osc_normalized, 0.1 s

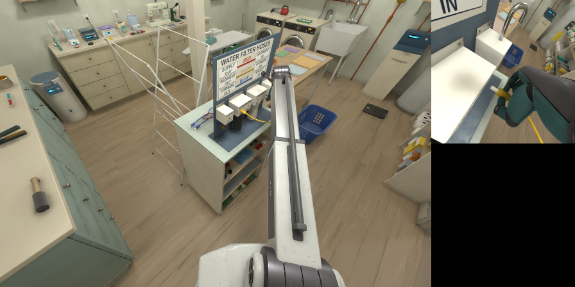R 896 -154 1092, 0 26 -97, 68 -71 -19, 0, tips 19 35 104, 19 58 104, 7 33 70, -8 29 64, -17 31 56. Base. Head 0 49. Camera 33 171 1682, 66 0 -75, 0 -100 0

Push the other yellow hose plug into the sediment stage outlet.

[0.017, 0.018, -0.001, 0.000, 0.000, 0.000, 1.00, 0.000, 0.000, 0.000, 0.000, 0.000, 0.000, 0.000, 0.000, 0.000, 0.000, 0.000, 0.000, 0.000, 0.000, 0.000, 0.000, 0.000, 0.000, 0.000, 0.000]
